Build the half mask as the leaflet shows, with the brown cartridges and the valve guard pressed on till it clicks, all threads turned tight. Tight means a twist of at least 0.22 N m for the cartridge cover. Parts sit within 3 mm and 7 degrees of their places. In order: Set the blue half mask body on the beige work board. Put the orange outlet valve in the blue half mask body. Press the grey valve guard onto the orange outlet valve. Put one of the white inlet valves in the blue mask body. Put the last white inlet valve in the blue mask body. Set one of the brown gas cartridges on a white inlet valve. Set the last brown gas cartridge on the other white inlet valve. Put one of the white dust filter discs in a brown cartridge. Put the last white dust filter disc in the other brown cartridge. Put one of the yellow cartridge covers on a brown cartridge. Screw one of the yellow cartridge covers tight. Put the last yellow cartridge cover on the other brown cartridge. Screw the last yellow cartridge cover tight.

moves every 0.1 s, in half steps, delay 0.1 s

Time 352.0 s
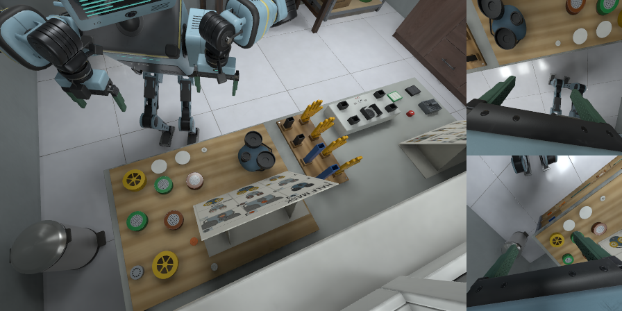C564 R412637353500600500600500496110e347606387 L498642379501600500400501504110e548601436

hold
R501494502e502504495 L500494500
R501480502e504510488 L501480502e494472511
R501464502e508504486 L501464502e489450517
R501452502498500501500e511492489 L499452503e487442516
R500448500e513482495 L498450501498500501500e488444513
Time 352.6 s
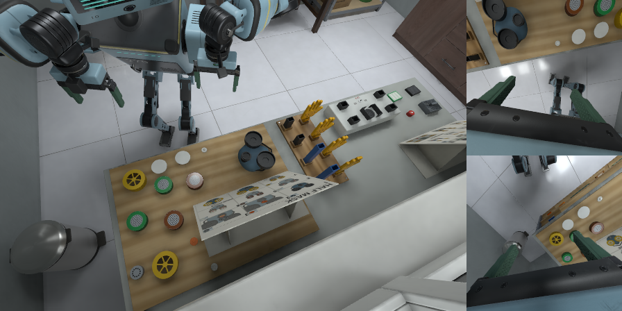C564 R412631354500600499600500496110e348607385 L498636380501600499400501504110e547595438

R500454500500500500500e512478497 L500454500e491448510
R500458500e508476499 L502458499e492450507
R501462497e509472501 L501462497e493452503
R501466497e505466502 L499464498502500499500e493454503
R499476498e499470503 L499474498e494458500
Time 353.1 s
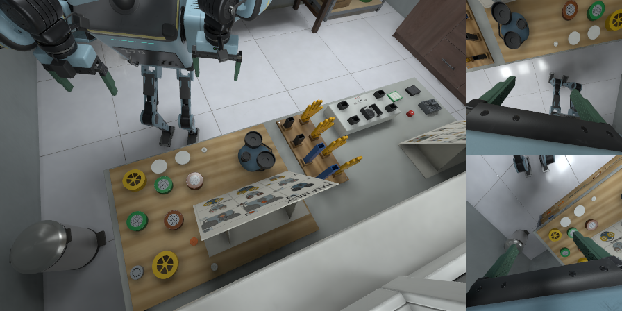C564 R412619353500600499600500496110e351601384 L498623379501600499400501504110e544581441

hold
R499500498502500499500
hold
L500498500
R501498502
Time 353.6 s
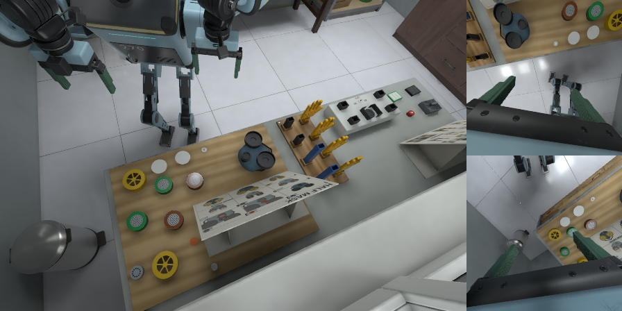C564 R412617353500600500600500496110e351597385 L498621379501600500400501504110e543576440

hold
L503500501
L509500501500498500500
L517502504498494501500
L524504506498492501500e514510518
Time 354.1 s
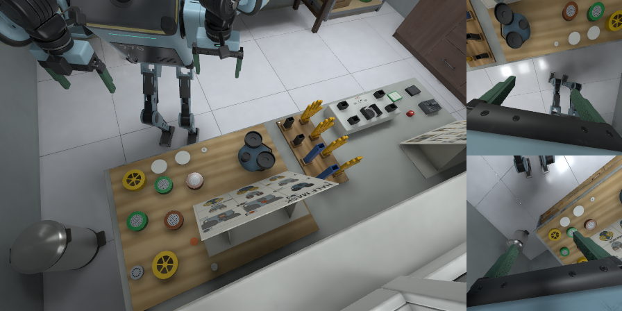C564 R412617353501600500600499496110e351597385 L499621379501600499400501502110e544576441

L532506509499490503500e515512522
L537508511499488503500e521520526
L541512512499486503500e524526527
L544518513500484504500e527532530
L544522515498484507500e530538531
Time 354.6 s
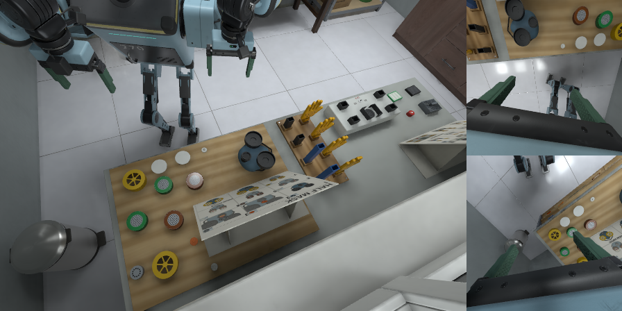C564 R412617353501600500600499496110e351597385 L509624382498600498400498491110e549581447

L545526517498484507500e531546531
L541532518500484506500e530550527
L537538518503486507500e530556522
L530544516504488509500e529562519
L522548513502490510500e527566513
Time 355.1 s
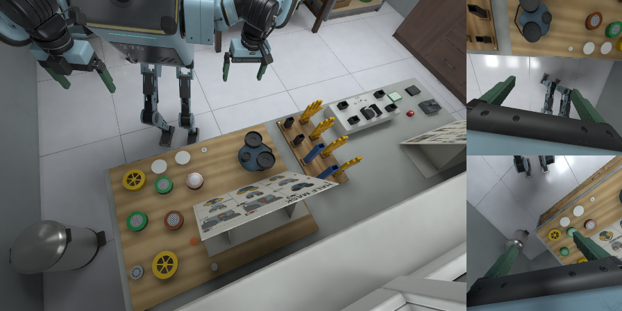C564 R412617353501600500600499496110e351597385 L520633387490600497403490477110e558595455

L512550508504492509500e525568503
L502552506504496509500e521568494
L492554501503498507500e518570486
L484552498505502507500e514568475
L474550495504506505500e509562468
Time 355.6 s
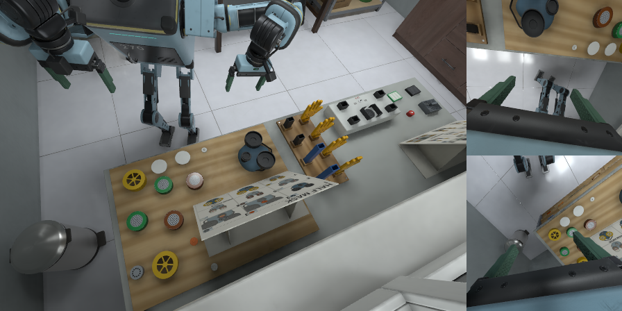C564 R412617353501600500600499496110e351597385 L521647388482598499406482472110e564614455

L466546490503506503500e505558459
L461542487503510501500e500556451
L458536486502512499500e498550447
Re498500501 L454530486501512497500e493538445
L451524485500514496500e490526442
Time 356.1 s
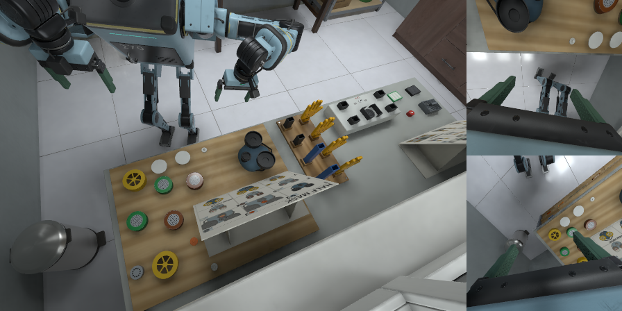C564 R412617353500600500600500496110e351597385 L511659385480598504404481479110e565630443

L449520486497516493500e487522439
L454516486497516493500e484514442
L459512488499514492500e487508449
L463508489496514491500e482502449
L467506492496512489500e482496453
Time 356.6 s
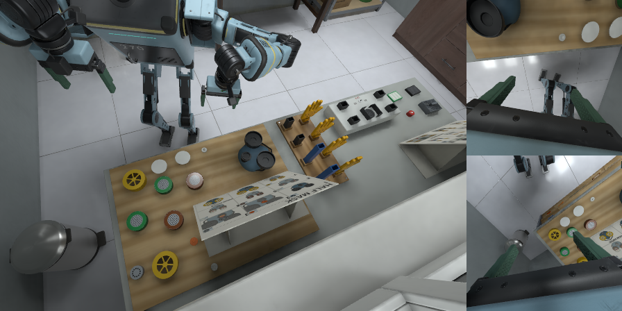C564 R412617353500600500600500496110e351597385 L499664381488599505401488493110e561635428

L471504492496510489500e485492461
L476502494494510491500e486490469
L481502495495508493500e488492475
L485500495497506493500e488496475
L488500496498506494500e490496480
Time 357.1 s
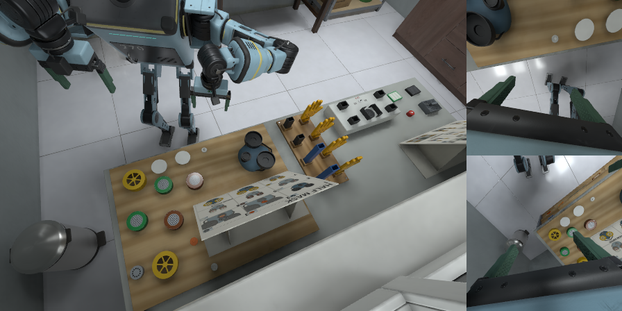C564 R412617353500600500600500496110e351597385 L492664379497600501400497502110e557633418

L493500498499504496500e494492490
L497500499
hold
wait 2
B501500503
B503499511
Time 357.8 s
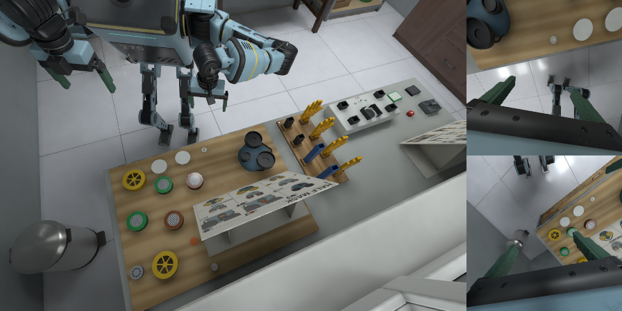C564 R412617353500600500600500496110e351597385 L491665379500600500400500504110e555632415

L500500500 B506498522
B509497532
B512496541
B514496549
B517495557
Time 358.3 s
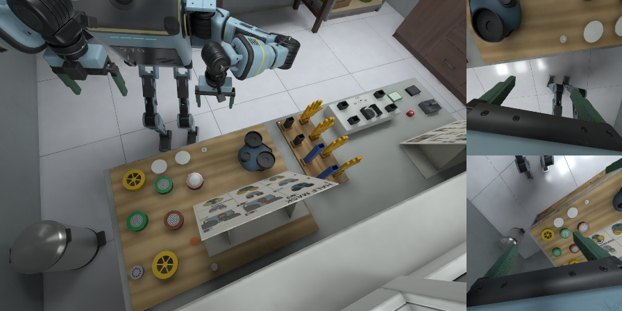C564 R422617349501600500600499505110e359597375 L499664382500600500400500495110e559632424

B519494564
B520494569
B521494573
B522494576
B523494579
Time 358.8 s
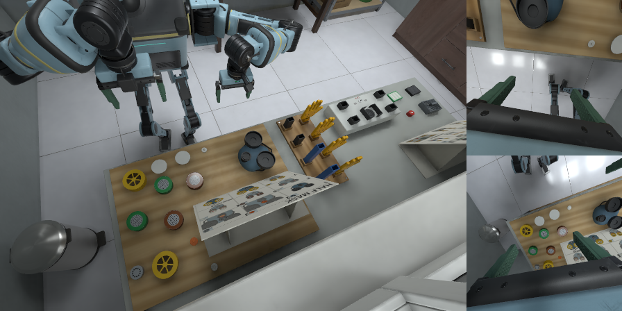C564 R451617343500600500596500530110e383597352 L517664394500600500404500471110e566632449

B523494580
B523494578
B522494577
B521494573
B520495568
